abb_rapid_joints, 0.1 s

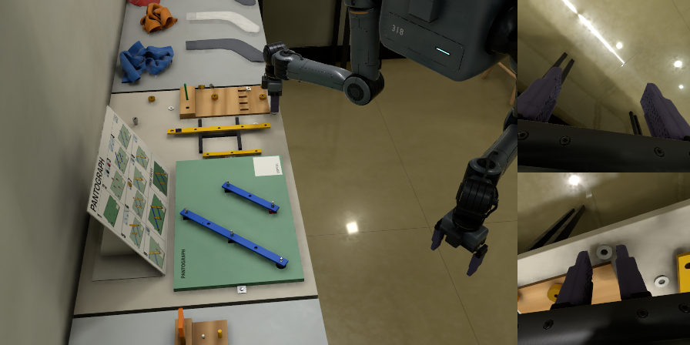R joints -2 -14 79 103 28 -89 -64, 65 -545 33, 0 0 -100, 68 73 0, 30. L joints -31 -3 9 130 14 -99 -23, 242 308 128, 0 0 -100, 0 100 0, 94. Torso joints 536. Base. Camera 1179 676 1220, -48 -56 -67, -76 65 0
T_ROB_R: MoveAbsJ [-2.1,-14.0,78.6,102.7,28.2,-88.5,-64.2], vmax, fine, tool0;
T_ROB_R: g_MoveTo 30.3;
T_ROB_L: MoveAbsJ [-31.4,-3.1,9.0,130.0,13.6,-98.8,-22.7], vmax, fine, tool0;
T_ROB_L: g_MoveTo 94.0;
Set_torso [535.9];
Set_base [0.0,0.0,0.0];

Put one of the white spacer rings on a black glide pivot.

T_ROB_R: MoveAbsJ [-0.2,-13.9,80.9,99.8,27.1,-85.6,-65.4], vmax, fine, tool0;
T_ROB_L: MoveAbsJ [-31.4,-3.1,9.0,130.1,13.6,-98.8,-22.7], vmax, fine, tool0;
Set_base [0.2,-0.2,0.0];
